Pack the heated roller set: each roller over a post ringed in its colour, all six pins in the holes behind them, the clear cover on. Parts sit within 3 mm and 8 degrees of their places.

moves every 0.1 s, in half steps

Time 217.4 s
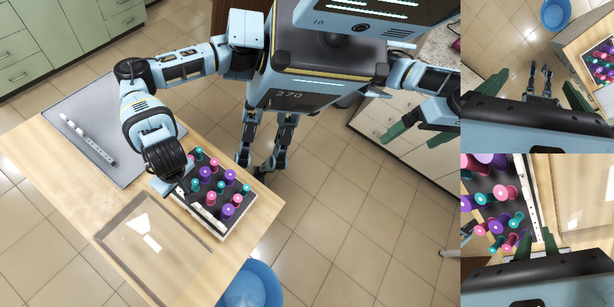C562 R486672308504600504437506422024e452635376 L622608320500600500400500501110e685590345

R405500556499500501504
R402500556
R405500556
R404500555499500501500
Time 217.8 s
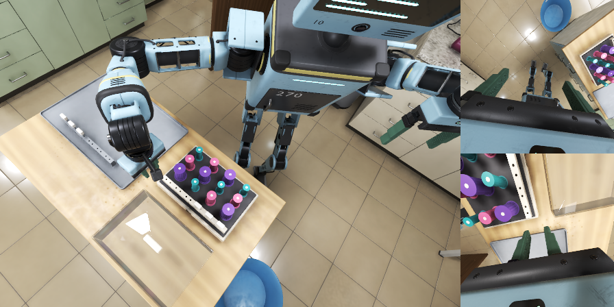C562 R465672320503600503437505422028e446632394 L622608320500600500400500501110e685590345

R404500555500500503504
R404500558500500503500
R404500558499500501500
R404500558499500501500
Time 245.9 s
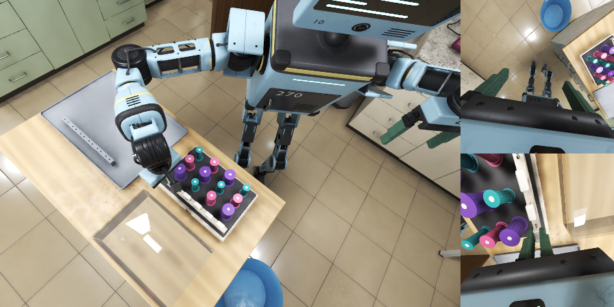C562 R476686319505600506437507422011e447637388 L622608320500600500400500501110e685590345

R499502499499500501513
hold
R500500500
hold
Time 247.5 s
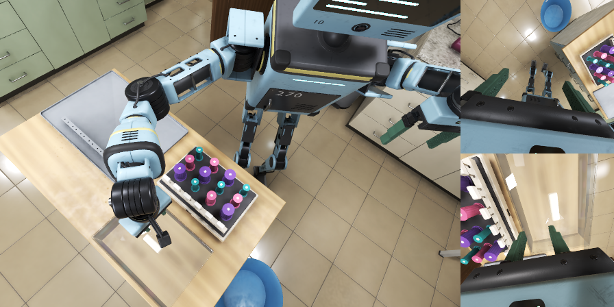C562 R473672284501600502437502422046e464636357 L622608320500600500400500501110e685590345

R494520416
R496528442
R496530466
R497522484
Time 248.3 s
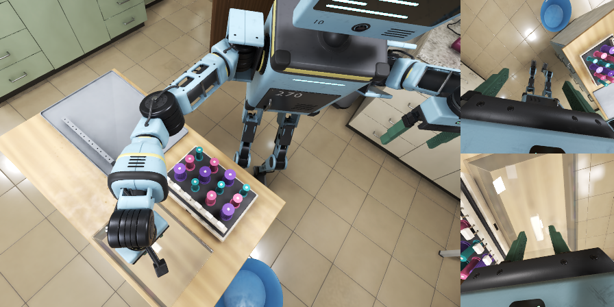C562 R472678270500600500437500422046e475636346 L622608320500600500400500501110e685590345

R500532497499500501484
R501536499500500500500
R501528499
R500516500
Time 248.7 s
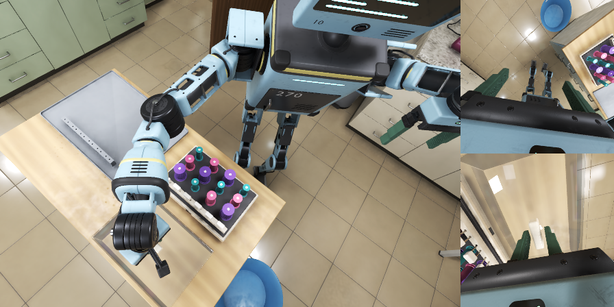C562 R472685270500600500437500422030e475639346 L622608320500600500400500501110e685590345

hold
R500500500
R500500500500500500478
hold
R500500500
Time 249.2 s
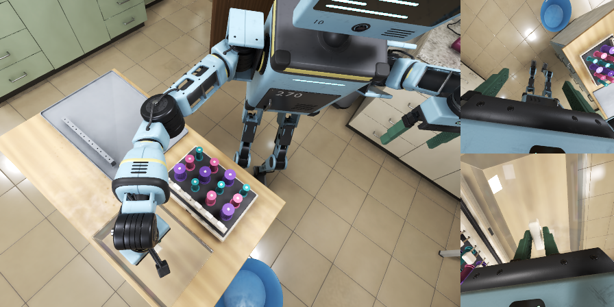C562 R472686270500600500437500422018e475639346 L622608320500600500400500501110e685590345

hold
R500496500
R500478500
R500452500
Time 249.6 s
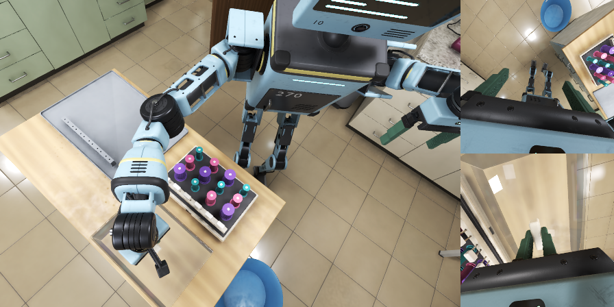C562 R472684270500600500437500422018e475639346 L622608320500600500400500501110e685590345

R501426499
R504408502e506454495
R508400509e500450500
R515404519e492456510
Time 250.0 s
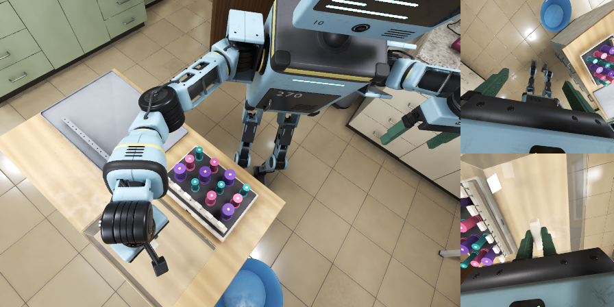C562 R473664271500600500437500422018e476630345 L622608320500600500400500501110e685590345

R532426541
R548448562e454492545
R559476576e445490555
R564490582e448480558
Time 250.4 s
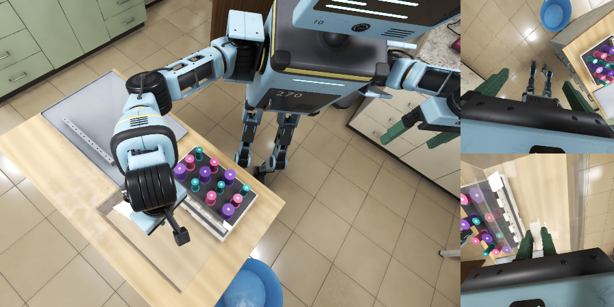C562 R484655284499600499437499422018e467626353 L622608320500600500400500501110e685590345

R567500585e458488549
R568500584e468500540
R567502582e474504534
R567500582
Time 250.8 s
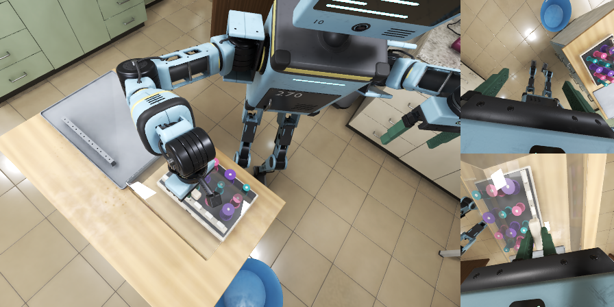C562 R498655302499600499437499422018e460625363 L622608320500600500400500501110e685590345

R560500575
R554500565
R540506550
R529510535
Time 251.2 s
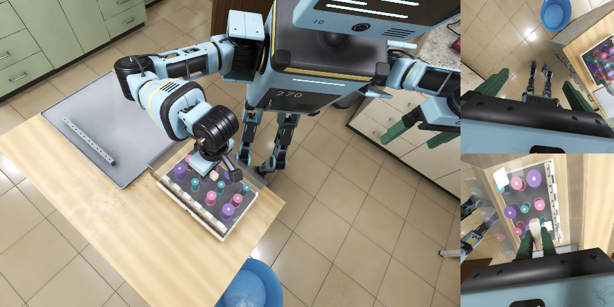C562 R509656315499600500437499422018e457626366 L622608320500600500400500501110e685590345

R516508518
R505502506
hold
hold
R501508501
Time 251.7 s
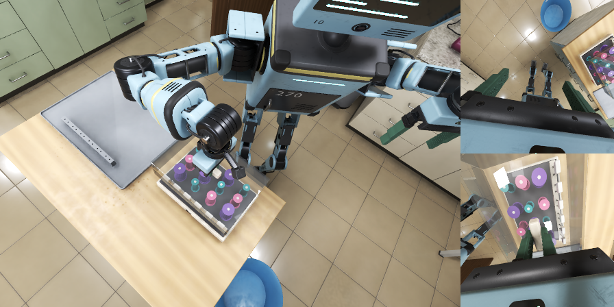C562 R510657316500600500437500422018e457626366 L622608320500600500400500501110e685590345

R501518501
R501526501
R500528500
R500534500
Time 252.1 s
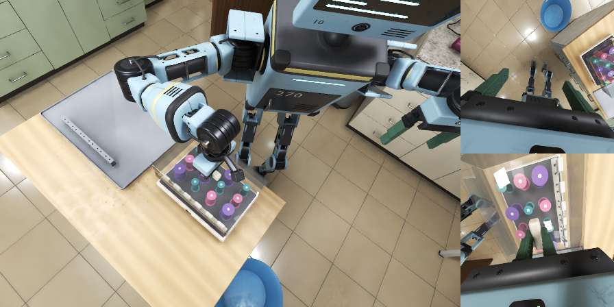C562 R510663317500600500437500422018e456628367 L622608320500600500400500501110e685590345

R501536501
R501536501
R500534500
R500530500
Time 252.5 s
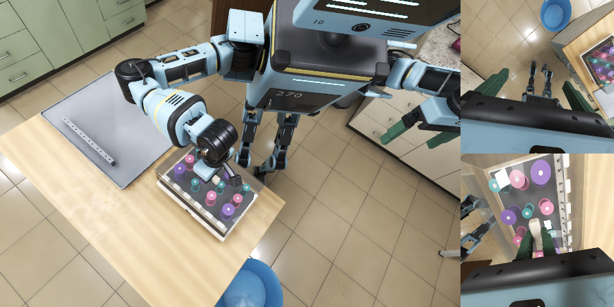C562 R510671317500600500437500422018e456631368 L622608320500600500400500501110e685590345

R500526500e495502507
R499522501
R500518500
R501516501
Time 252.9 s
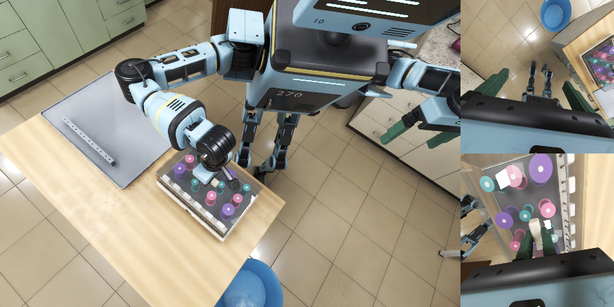C562 R510677317499600500437500422018e455632369 L622608320500600500400500501110e685589345

R500510500
hold
hold
hold
R499498499
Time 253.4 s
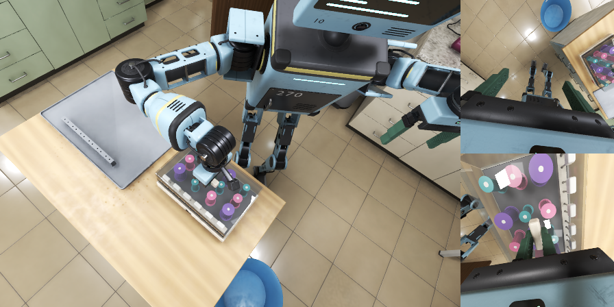C562 R510677317499600500437500422018e455633369 L622608320500600500400500501110e685590345

hold
hold
hold
R500500500500500500524
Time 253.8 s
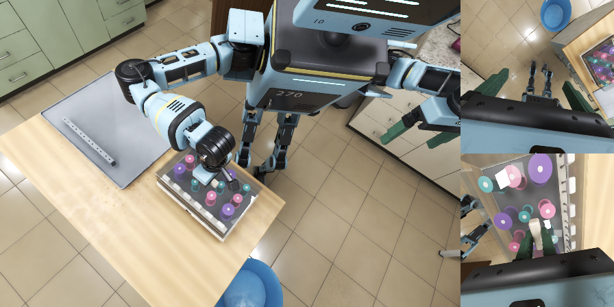C562 R510677316500600500437500422018e455633369 L622608320500600500400500501110e685589345

hold
hold
hold
hold
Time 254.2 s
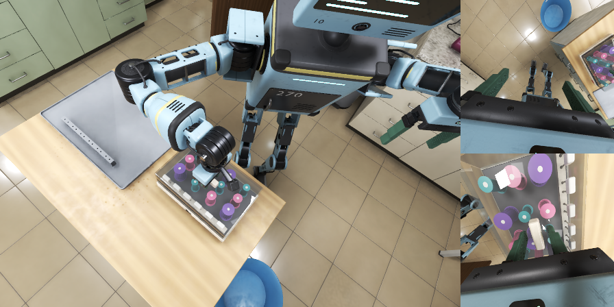C562 R510677316500600500437500422042e455633369 L622608320500600500400500501110e685589345

R501486501
R503466503500500500509
R502442509
R503422519500500500515
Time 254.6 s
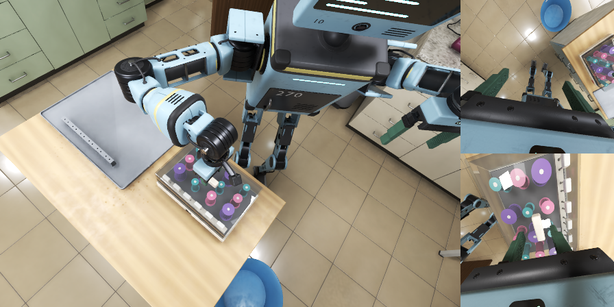C562 R510670317500600500437500422051e455631369 L622608320500600500400500501110e685589345

R508424544
R515444573500500500511
R518462589
R518472591500500500505e484482533
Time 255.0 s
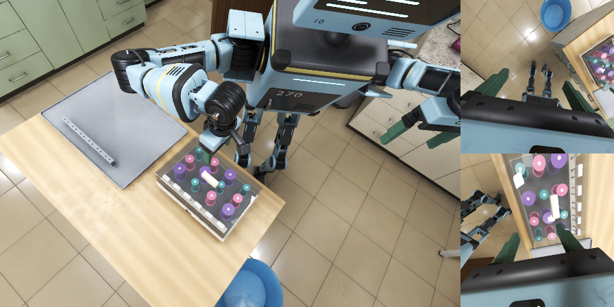C562 R514656333500600499437499422080e453626373 L622608320500600500400500501110e685589345

R516480577e487484528
R513486559e491492519
R507494534e495492513
Re498500504
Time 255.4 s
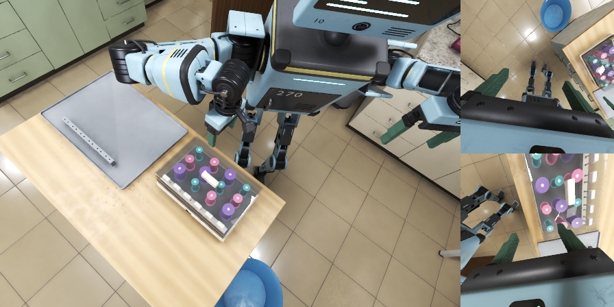C562 R516653344499600499437499422080e451624377 L622608320500600500400500501110e685589345

R500500503
hold
hold
hold
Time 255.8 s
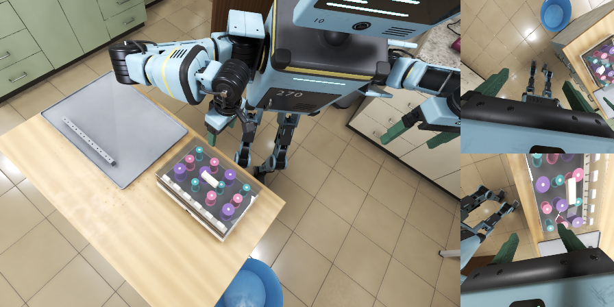C562 R516653344500600499437499422080e451624377 L622608320500600500400500501110e685589345

hold
hold
hold
hold
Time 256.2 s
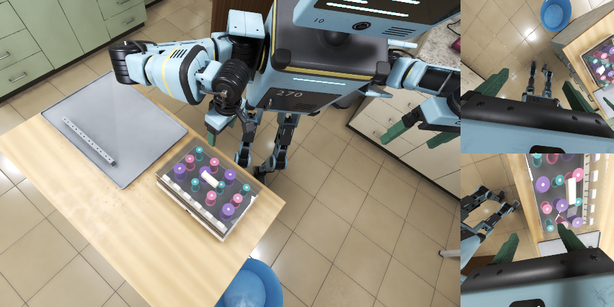C562 R516653344500600499437499422080e451624377 L622608320500600500400500501110e686589345

done
